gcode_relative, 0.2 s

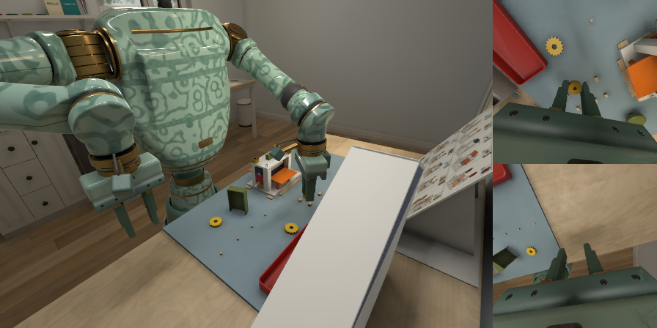R 366 -326 159, -1 0 -100, -8 -100 0, 34. L 512 33 80, 1 1 -100, -70 72 0, 23. Base. Camera 739 -423 450, -61 63 -49, 74 67 -7

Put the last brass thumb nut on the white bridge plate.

T2 G91 G1 X-33.8 Y3.0 Z22.2 A-0.5 B0.1 C18.2 S0.3
